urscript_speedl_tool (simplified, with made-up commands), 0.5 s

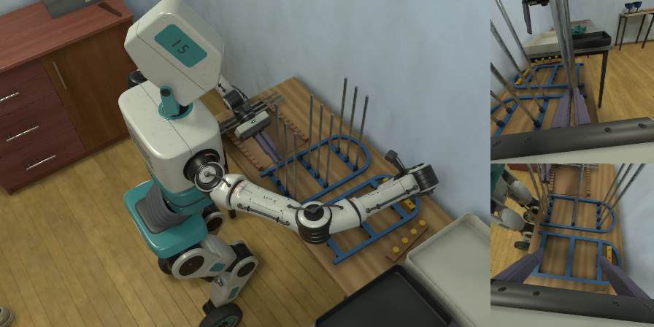R 303 1232 865, -28 84 47, 86 1 50, 128. L 13 1315 1076, 55 43 -71, -79 -1 -62, 8. Base. Camera 2189, -6 78 63, 100 8 0

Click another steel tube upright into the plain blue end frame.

right: speedl(in_tool([0.000, 0.000, 0.000, 0.00, 0.00, 0.00]), a=5)
right: rq_move(0)
left: speedl(in_tool([-0.010, 0.000, 0.009, 0.00, 0.01, 0.03]), a=5)
left: rq_move(255)
set_base([0.000, 0.000, 0.000])
